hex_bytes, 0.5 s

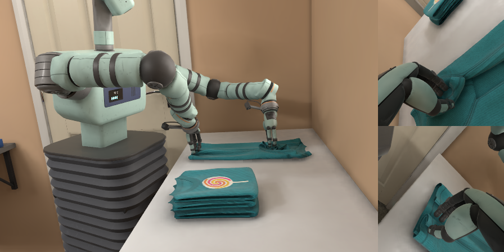R -11 359 1121, 1 100 6, 35 -6 94, 16, tips 13 25 104, 17 54 105, 3 54 105. L 269 350 1097, 2 100 6, 4 -6 100, 17, tips 13 -24 105, 18 -54 105, 3 -54 105. Base. Camera 391, -2 23 97, 100 9 0

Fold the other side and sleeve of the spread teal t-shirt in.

80F8927FE725818802A4A8037E58048048188058008268027E28A680873B7F1801A547FE80F8007FF7DD8048007E1803800800800
